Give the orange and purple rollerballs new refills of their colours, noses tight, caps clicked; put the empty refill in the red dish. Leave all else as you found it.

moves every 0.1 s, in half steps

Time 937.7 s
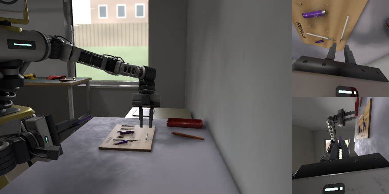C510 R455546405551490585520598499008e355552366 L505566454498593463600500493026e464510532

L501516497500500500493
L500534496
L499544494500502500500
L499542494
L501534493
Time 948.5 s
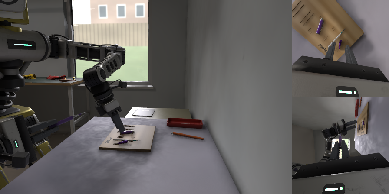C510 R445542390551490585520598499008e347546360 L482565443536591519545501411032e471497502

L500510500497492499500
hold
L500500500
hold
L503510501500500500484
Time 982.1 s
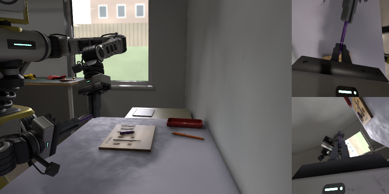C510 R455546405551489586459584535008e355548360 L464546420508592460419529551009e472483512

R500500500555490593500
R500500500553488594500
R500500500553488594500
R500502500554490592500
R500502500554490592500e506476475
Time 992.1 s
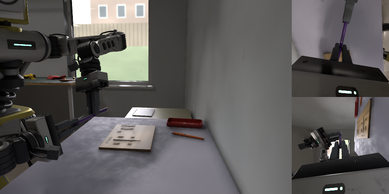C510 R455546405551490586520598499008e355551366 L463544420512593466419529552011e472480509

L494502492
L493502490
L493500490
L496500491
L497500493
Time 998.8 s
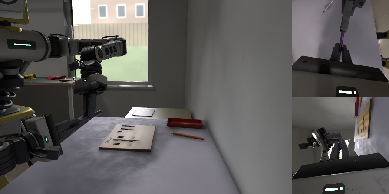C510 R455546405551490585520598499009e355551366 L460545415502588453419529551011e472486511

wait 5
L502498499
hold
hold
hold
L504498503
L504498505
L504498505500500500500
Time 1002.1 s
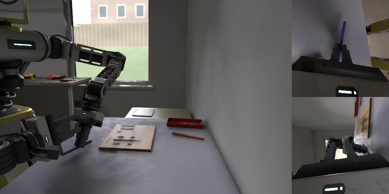C510 R455546405551491586520598499030e355551365 L445578432476589460414500551011e469504521

L500520500500500500510
L500510500
hold
hold
hold
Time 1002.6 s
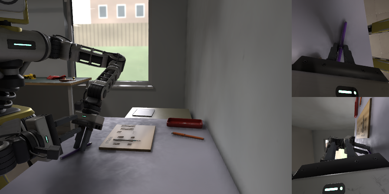C510 R455546405551491586520598499030e355551366 L445579432476589460414500551021e468505521

hold
R490496483500500500540 L500480500
R478490462500500500540 L503460501499500498540
R463486440500500500540 L508446498501498488540
R456484426502500499540e466480479 L515442495503494479540
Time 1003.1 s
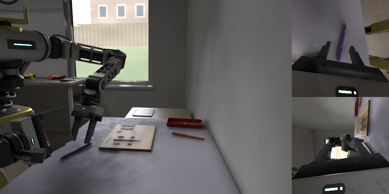C510 R449543396551490586520598499089e351549362 L447570432482590460414505550069e469501522

R453482418502500499535e466478479 L524442491503494470540
R454482420e469476477 L534446488503494468540
R462486438e478478482 L541448488503494468500
R474490459e486486489 L542450487504492467500
R488494479 L543452484504492467500
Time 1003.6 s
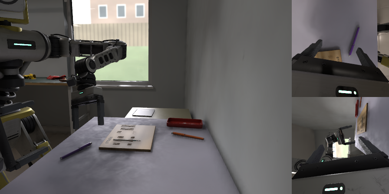C510 R439540379551490585520598499110e344543357 L457556428512592463416529545109e471490517

L542456485503494468500
L534466488502496475500
L523478493501498484500
L512490497
L504496498499498498500
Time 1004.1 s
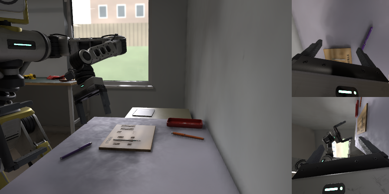C510 R439540379551490586520598500110e344543357 L463549426528589465420542543109e472484512

hold
L500500500500500500500
hold
hold
hold
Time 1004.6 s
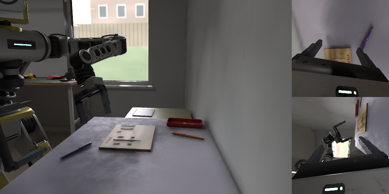C510 R439540379551490586520598500110e344543357 L463549426528589465420542543109e472484512

hold
hold
hold
hold
hold
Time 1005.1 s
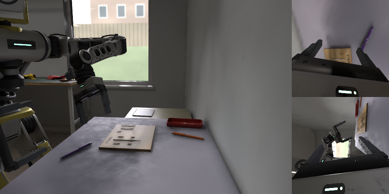C510 R439539379551490586520598500110e344543357 L463549426528589465420542543109e472484512

done
